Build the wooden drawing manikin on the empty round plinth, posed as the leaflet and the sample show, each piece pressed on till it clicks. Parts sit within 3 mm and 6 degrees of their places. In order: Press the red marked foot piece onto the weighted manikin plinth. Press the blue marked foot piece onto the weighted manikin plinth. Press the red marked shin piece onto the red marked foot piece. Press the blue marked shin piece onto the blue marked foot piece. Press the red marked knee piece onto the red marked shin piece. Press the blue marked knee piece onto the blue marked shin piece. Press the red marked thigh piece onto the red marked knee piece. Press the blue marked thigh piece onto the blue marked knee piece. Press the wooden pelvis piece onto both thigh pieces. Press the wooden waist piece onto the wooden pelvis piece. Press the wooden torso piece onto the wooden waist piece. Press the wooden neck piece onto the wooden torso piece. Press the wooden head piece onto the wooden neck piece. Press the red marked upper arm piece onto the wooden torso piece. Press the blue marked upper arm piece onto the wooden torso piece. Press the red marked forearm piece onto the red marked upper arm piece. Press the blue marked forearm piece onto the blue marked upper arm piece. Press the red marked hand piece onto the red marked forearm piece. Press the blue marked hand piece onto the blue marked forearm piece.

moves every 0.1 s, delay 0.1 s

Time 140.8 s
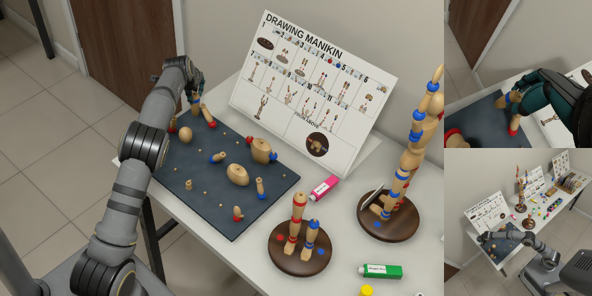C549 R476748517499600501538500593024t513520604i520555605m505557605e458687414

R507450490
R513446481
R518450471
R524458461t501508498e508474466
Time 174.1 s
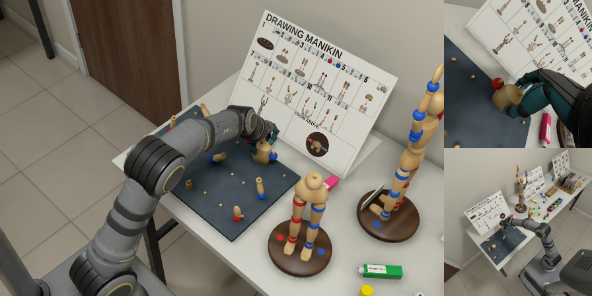C549 R522754472500600500569500572045t513511605i520568605m505568605e467674392

Rt500505500
Rt500504500i500495500m500495500
Rt500499500i500498500m501500500
Rt500510499i500496500m500496499
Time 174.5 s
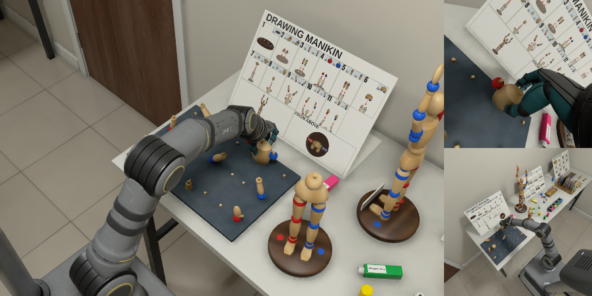C549 R522754472500600500569500572037t513514605i520564605m505563605e467674392

Rt501521495i499492498m500492497
Rt502529492i499487497m499488496
R500498500t503526492m500488496
R500490500t503527492i499485497m500486496
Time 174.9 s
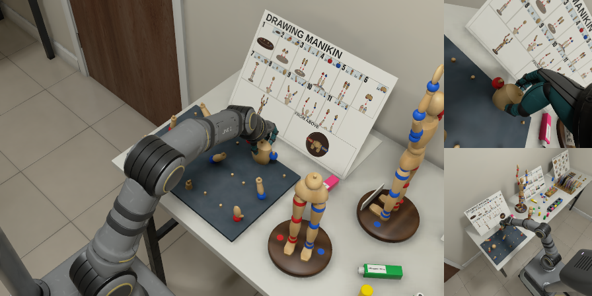C549 R522754472500600500569500572034t512517604i520563605m505563605e466674392

R501478499
R503463493500499500500
R504453487500497500500
R507448477500495500500
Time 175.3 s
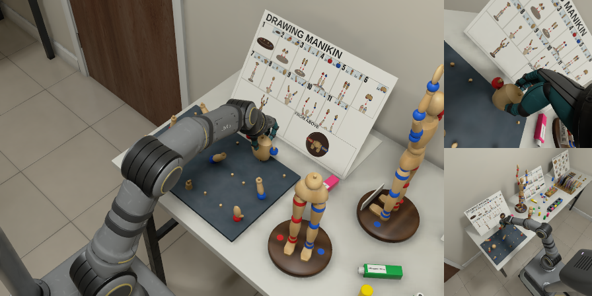C549 R522745471500600500569500573034t513516605i521563605m506562605e465671388

R509449470500494500500
R511452463500494500500
R512455460500494500500
R513456458500493501500
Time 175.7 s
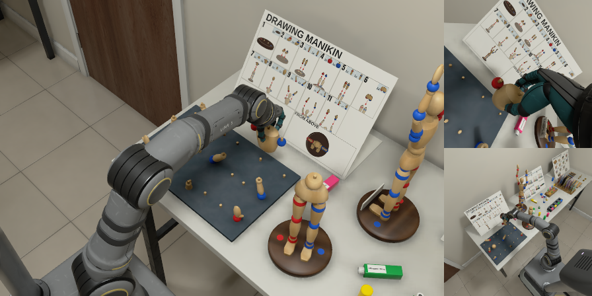C549 R526725458501600500563499578034t513516605i521562605m506562605e460667378

R514457457500493501500
R514457456500492501500
R514458456500492500500
R513458456499492500500
